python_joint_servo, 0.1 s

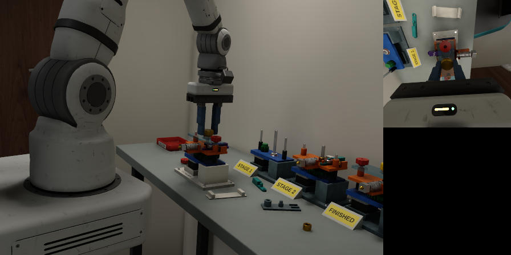R joints -14 19 123 0 39 116, 469 103 134, -1 0 -100, -98 22 1, 28. Torso joints 471. Base. Camera -233 -660 349, 63 75 -20, 77 -64 5
arm.servo_j([-0.244, 0.335, 2.144, 0.003, 0.673, 2.030])
arm.gripper.move(0.028)
torso.move(0.471)
base.move(0.000, 0.000, 0.000)

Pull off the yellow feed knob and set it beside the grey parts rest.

arm.servo_j([-0.244, 0.330, 2.142, 0.003, 0.681, 2.031])
arm.gripper.move(0.000)
